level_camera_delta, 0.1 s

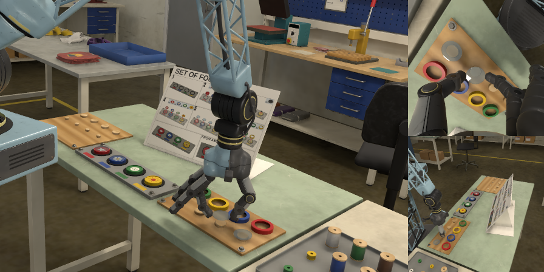R 95 574 1046, 0 100 0, -100 0 7, 42, tips 0 -34 176, 30 116 164, 0 31 178, -30 117 163. Camera 615, 3 34 94, 100 -9 0

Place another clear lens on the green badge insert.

R499498501500499500485t500502500i500500500m500497499r500498502
